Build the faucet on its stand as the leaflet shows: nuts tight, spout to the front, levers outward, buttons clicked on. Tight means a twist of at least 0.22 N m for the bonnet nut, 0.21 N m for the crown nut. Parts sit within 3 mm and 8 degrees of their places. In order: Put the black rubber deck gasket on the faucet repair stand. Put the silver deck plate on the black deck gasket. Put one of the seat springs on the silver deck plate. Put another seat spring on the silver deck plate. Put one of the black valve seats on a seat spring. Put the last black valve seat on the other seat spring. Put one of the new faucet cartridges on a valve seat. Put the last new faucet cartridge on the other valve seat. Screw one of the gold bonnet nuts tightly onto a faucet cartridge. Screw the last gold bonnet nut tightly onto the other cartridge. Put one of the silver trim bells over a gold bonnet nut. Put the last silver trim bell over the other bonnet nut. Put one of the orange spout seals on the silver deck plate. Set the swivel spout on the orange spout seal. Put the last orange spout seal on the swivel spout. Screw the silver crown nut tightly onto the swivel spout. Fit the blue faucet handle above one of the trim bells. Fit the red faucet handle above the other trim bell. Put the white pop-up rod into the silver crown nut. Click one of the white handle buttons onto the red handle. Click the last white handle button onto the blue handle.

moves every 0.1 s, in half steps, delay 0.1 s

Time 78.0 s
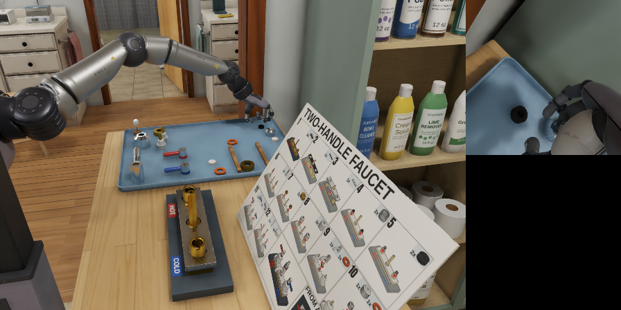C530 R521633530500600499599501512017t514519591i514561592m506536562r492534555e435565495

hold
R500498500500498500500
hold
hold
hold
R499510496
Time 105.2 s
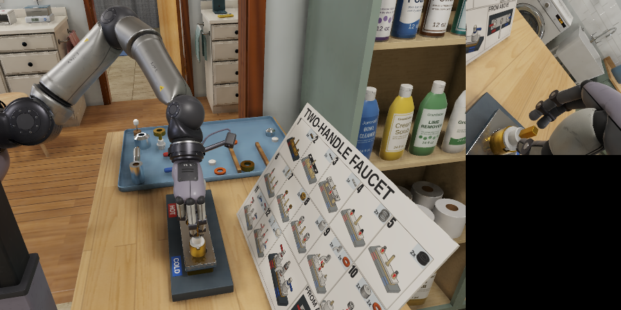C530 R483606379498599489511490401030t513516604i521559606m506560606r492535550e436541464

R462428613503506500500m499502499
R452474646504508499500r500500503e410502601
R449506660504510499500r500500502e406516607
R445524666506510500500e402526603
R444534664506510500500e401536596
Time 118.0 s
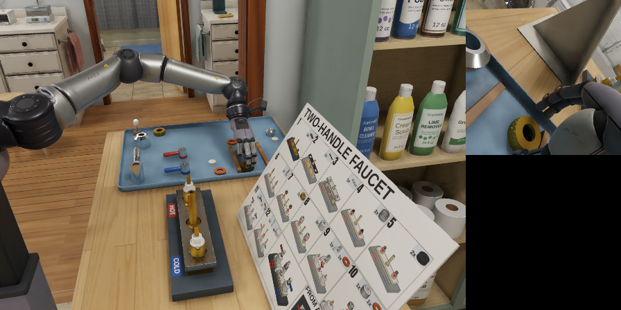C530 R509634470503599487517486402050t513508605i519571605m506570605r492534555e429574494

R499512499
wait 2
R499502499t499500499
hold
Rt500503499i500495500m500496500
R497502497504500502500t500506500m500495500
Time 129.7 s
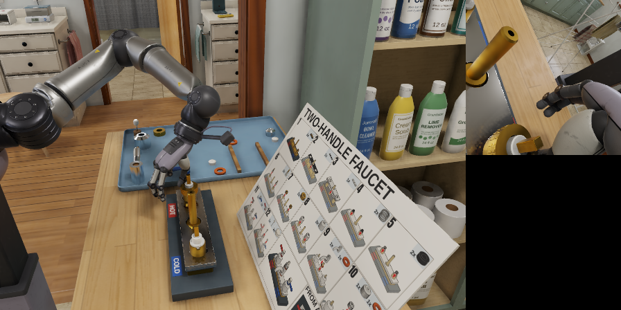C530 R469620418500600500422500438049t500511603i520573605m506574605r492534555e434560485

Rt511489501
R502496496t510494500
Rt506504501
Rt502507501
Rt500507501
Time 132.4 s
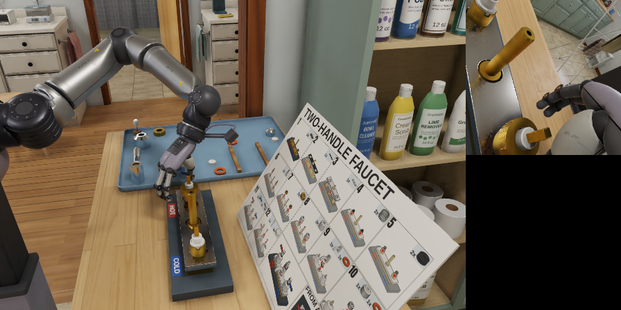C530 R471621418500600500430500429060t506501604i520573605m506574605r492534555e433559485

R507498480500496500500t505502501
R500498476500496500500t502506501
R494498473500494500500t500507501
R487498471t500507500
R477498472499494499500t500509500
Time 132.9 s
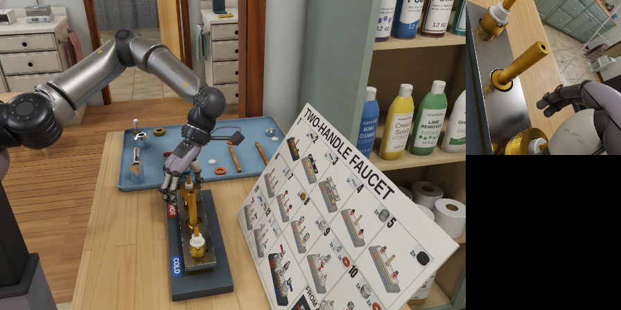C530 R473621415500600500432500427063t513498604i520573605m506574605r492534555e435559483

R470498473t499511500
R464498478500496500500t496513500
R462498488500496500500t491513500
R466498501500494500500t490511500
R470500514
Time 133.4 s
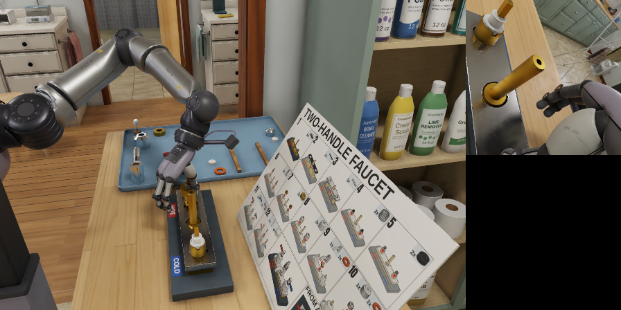C530 R469621409501600500433500425053t522508604i520573605m506574605r492534555e434558484

R476500524500492500500t486502500
R481502533t488496500
R494502546501492501500t491492500
R504500555499492501500t496490500
R526500549499492501500t500490500
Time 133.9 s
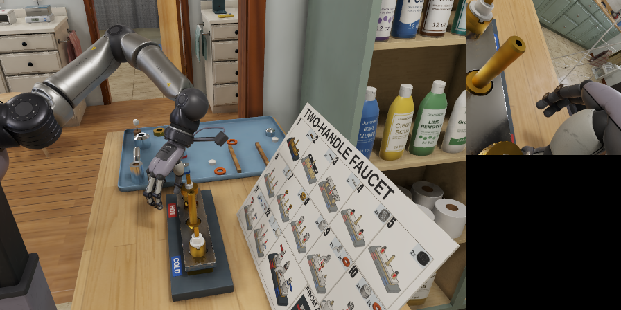C530 R465621415501600500437500423048t506513604i520573605m506574605r492534555e429557487

R545498535500492500500t503493500
R547498514t506497500
R543498499t506499500
R526498493500498500500
R512498495
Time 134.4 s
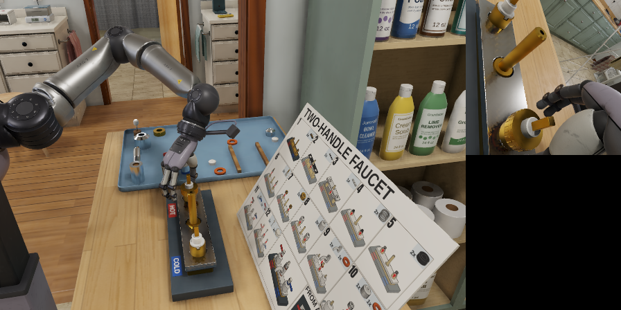C530 R473621420500600500440500420056t511505604i520573605m506574605r492534555e431559487

hold
hold
hold
R503496506t500510500i500492500m500492500
R505494509t500514500i500488500m500488500
R507494510i500488500m500488500
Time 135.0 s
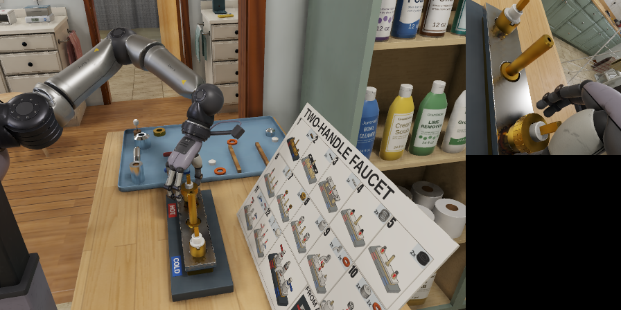C530 R474621419500600500440500420048t512509604i520569605m506570605r492534555e431559486

Rt500511500i500489500m500488500
Rt501507499i499498499m500498499r500500499
R499498501500502500500t502522494i498489497m499491496r500500498
Rt505537484i497482494m499484492
Rt505538482i498479493m499481492r500500497
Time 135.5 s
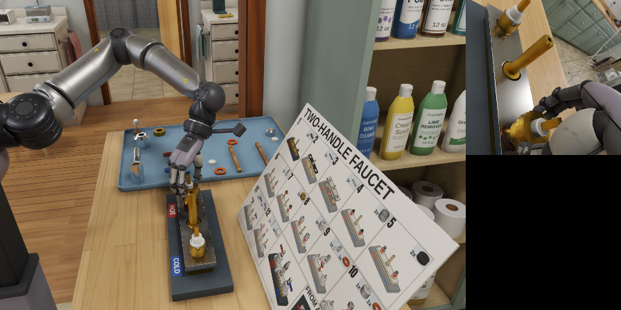C530 R475620420500600500440500420031t512519604i520562605m505562605r492534554e431559486

R497498500501502499500t506540480i497475492m500478491
R497498500501504499500r500500498
R497498500500514500500r500500498
R497498500500526500500r500500498
R497498500500540500500
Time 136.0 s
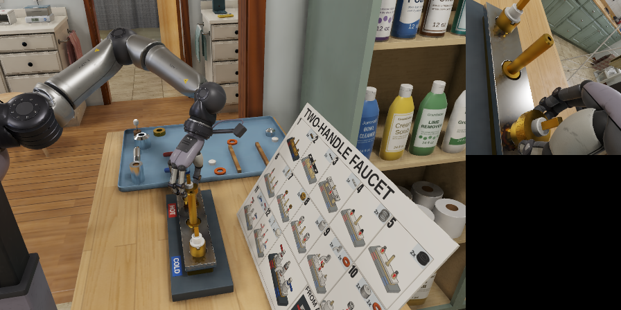C530 R475620420500600500437500423029t512520604i520562605m506561604r492534551e432559486

R499498501500550500500r500500498
R499498501500554500500
R499498501500550500500
R499498501500536500500m497478491r500501499
hold
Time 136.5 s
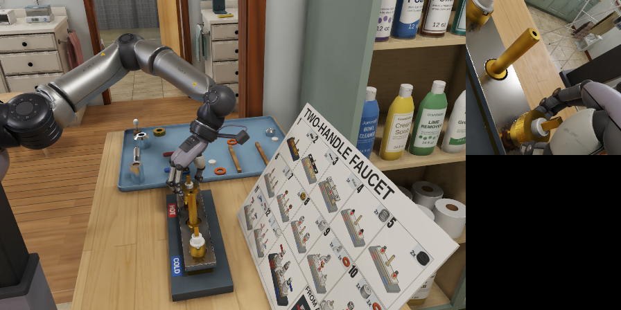C530 R475620420500600500416500446029t509520604i519561605m508562605r492534549e438562482

hold
Rt511540479r500501499
hold
hold
hold
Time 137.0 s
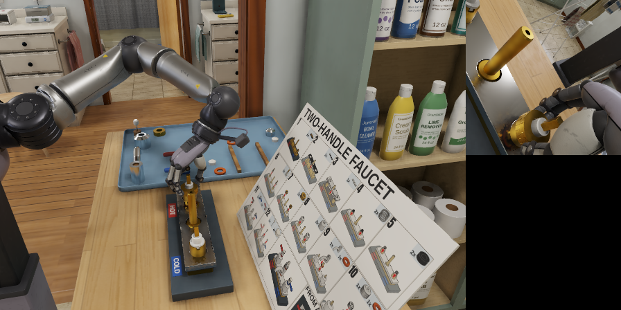C530 R475620420500600500413500450029t509520604i519561605m506561605r492536547e439563481

R497498500500516500500
R497498500500530500500
R497498500500544500500
R497498500500552500500
R497498500500556500500
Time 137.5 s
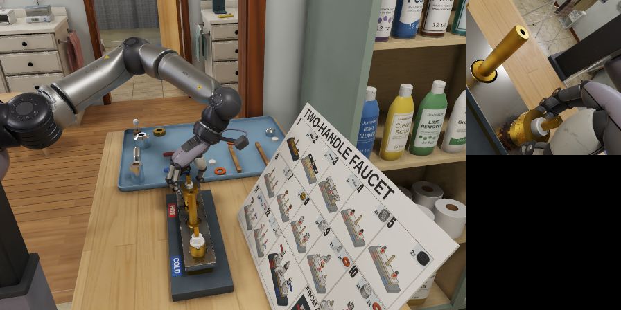C530 R475620420500600500407500463028t509520604i519561605m506561605r492536547e441564479

R497498500500558500500t512540479r500501500
R496498501501556499500
R496498501501552499500
R497498500500538500500t514539480i498477492
R497498500t515538481m498480492
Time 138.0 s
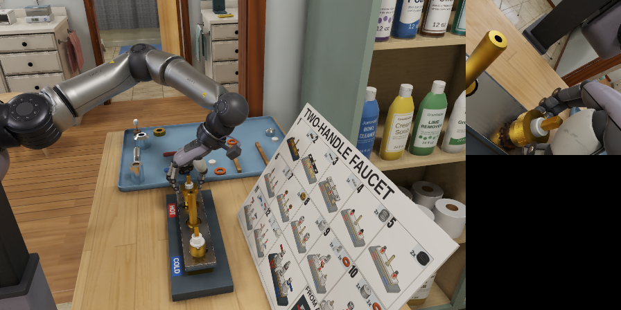C530 R475620421500600500400500500027t506520604i520561605m505560604r492536547e446566474

Rt516537482i497478493m499482493
Rt516535483i496479493m500484493
Rt516533485i496480494m501487495
Rt516532486i496481494m500488495
Rt513525491i498485496m500491497
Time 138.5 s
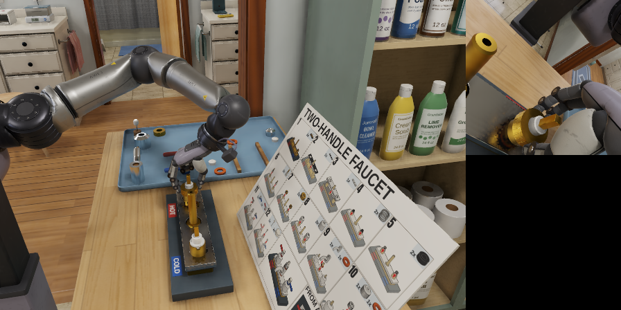C530 R475620422499600500400499504026t509520604i520561605m505557604r492536547e446567473

Rt504510498i500494499m500497499
R498498491500502497500t498499500i501500500m500502500
Rt498498500i500502500m500503500
Rt499497500i500503500m500504500
R499498496500502500500t501497499i500504500m500504500
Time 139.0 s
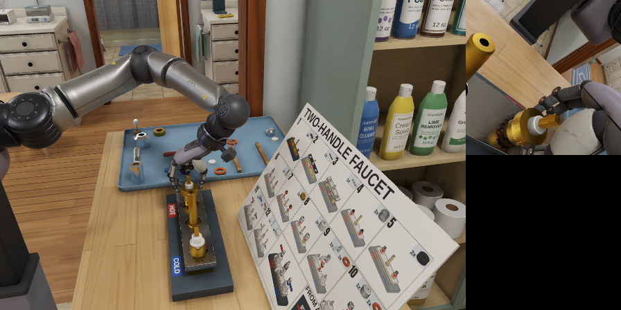C530 R475620421500600500400500506031t507517604i521563605m504560604r492536547e447567473

R499498499500498500500t503490500i500509500m500510501r500499503
R497498500500478500500t505490500i500506500m501511501r500498505
R497498500500452500500t504494501i499502500m501507501r500498506
R497498500500426500500t503500501m501500500r500499505
R499498501500412500500e458476543
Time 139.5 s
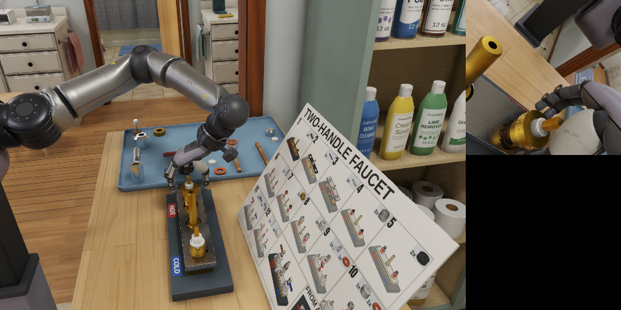C530 R475620420500600500400500493050t511508604i520570605m505571605r492534553e445566475

R499498501500408500500i500499500r500500502
R499498501499414501500
R499498501497436500500
hold
hold
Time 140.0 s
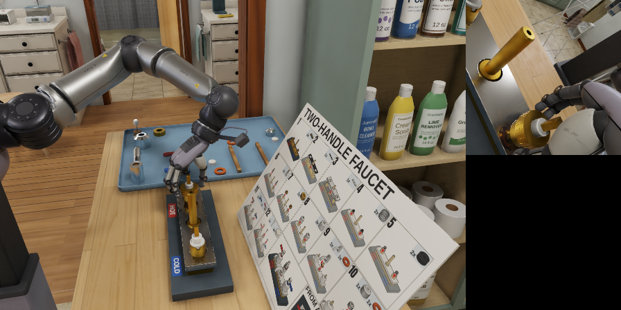C530 R475620420500600500418500443046t512510605i520569605m506569605r492534555e437562483

R497498500500494500500
hold
hold
hold
Rt500503500i500497500m500497500
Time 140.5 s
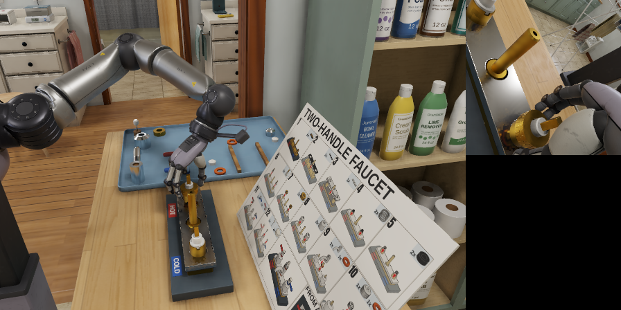C530 R475620420500600500421500439046t512510605i520569605m506569605r492534555e436561483

Rt500511500i500488500m500488500
R499498499500502500500t500511500i500488500m500488500
Rt500507500i500495500m500495500
Rt501511498i499495499m499496498
R499500501500502500500t503528490i498487496m499488495r500500498
R499498501t506541480i497479493m499480491
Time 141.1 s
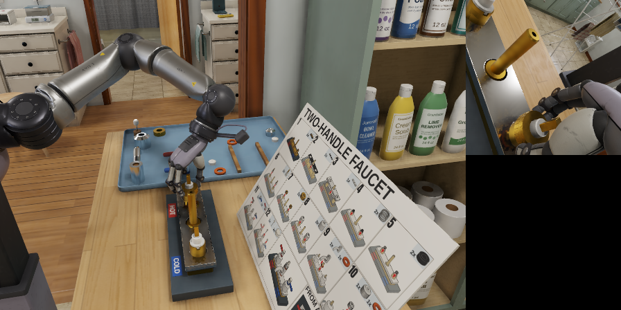C530 R475620420500600500420500440032t512517605i520562606m505562605r492534555e436562483

R497498500500504500500t506540480i498478492m500479491r500500498
R497498500500516500500t505539481i498476492m500478491r500500498
R497498500500530500500t503532487i498480494m499481493r500500498
R497498500500542500500t503533487r500500498
R497498500500544500500t503532488i496483495m498482494r500500498
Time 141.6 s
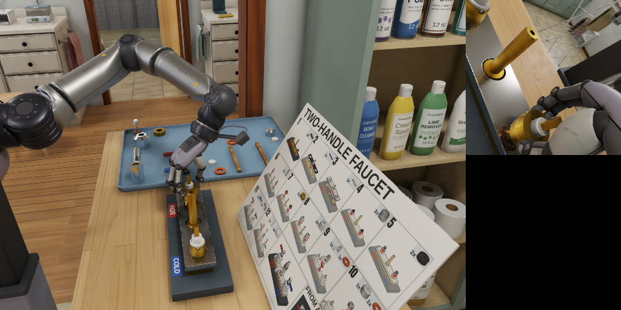C530 R475620420500600500415500447029t512519604i522560605m506561605r492534552e439563481

R499498501500536500500t506533486i496482494m500482493r500500498
Rt508534486i496481494r500500498
Rt510536484i496480493m500480492r500500498
Rt511537483i496479493r500501498
Rt511536484
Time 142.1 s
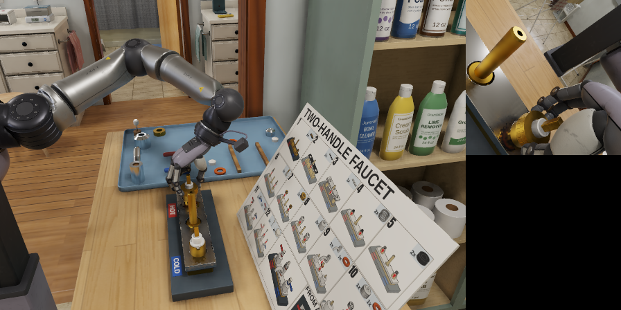C530 R475620420499600500407499464028t508519604i523559605m505561605r492535548e441564479

Ri495480494
R496498501500502497500t511535485m499481492r500501499
R496498501500514497500
R497498503500530497500t512534486i495481494
R497498503500546500500t512533486m501482493
R497498503500554500500t512533487
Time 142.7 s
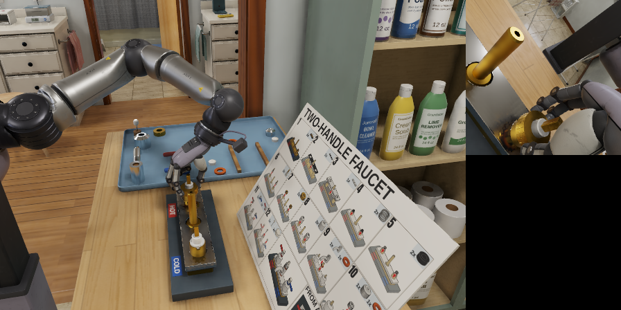C530 R475620420500600500404500474028t509519604i522560605m504560605r492536547e443565478

R496498504500556500500
R497498503500552500500
R497498500500538500500t513533487m499483494
R499498499500524500500
Rt514532487i496481494m499486494
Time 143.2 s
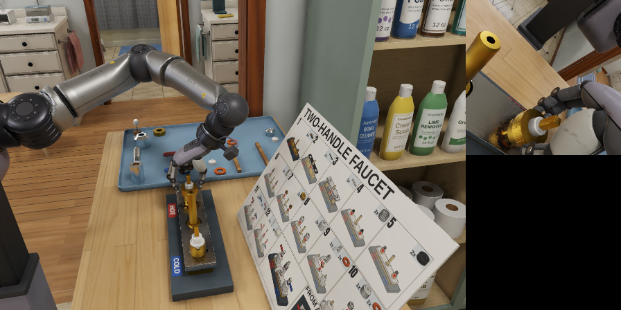C530 R475620421500600500400500502028t508519604i521560606m506559605r492536547e446567474

Rt515531488
Rt515530488i496482494
Rt516530488m499487495
Rt514532487i498480494
R498498489500508500500t512533486m499489496
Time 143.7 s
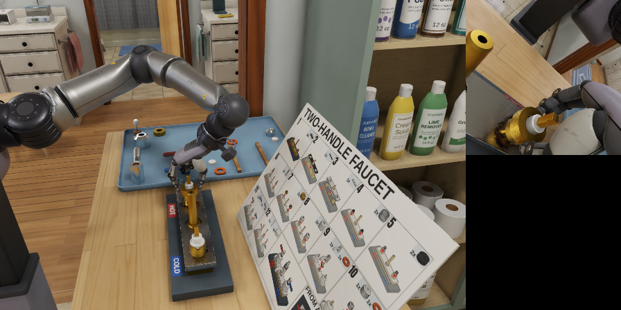C530 R475620422500600500400500504026t511519604i519561605m506556604r492536547e446567474

R498498489500516500500
R498498489500524500500e511500482
R498498489499526499500e509494481
R498498489499520499500t514532487e506492483
hold
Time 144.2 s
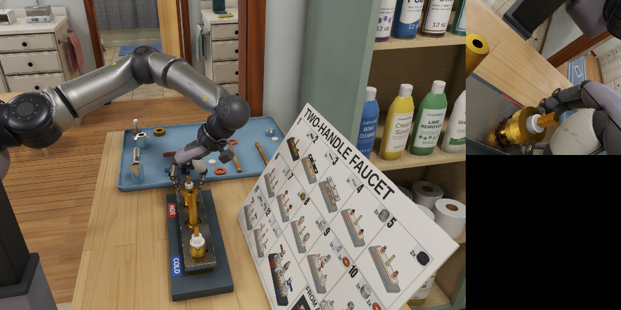C530 R475620422500600501401500515025t509520604i519561605m505556604r492536547e447566471

hold
Rt515530488
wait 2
Rt509516496i499490497m500495498
Rt500501500i500500501m500499500
R496498490500504500500t500499500i500501500m500502500
